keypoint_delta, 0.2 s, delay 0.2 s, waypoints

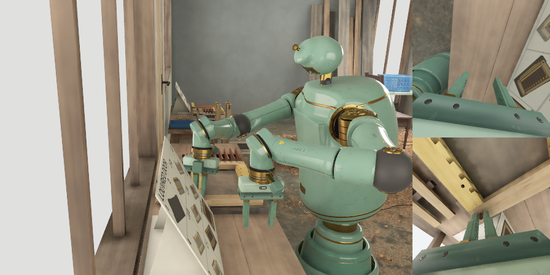R -12 495 1097, -4 99 -12, 96 0 -28, 13. L 149 469 868, 0 100 0, -100 0 -7, 56. Base. Camera 553, 1 27 96, 100 -2 0

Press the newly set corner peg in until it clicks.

R499489500506500501497500503 L500499500501501501501501501 B500501500
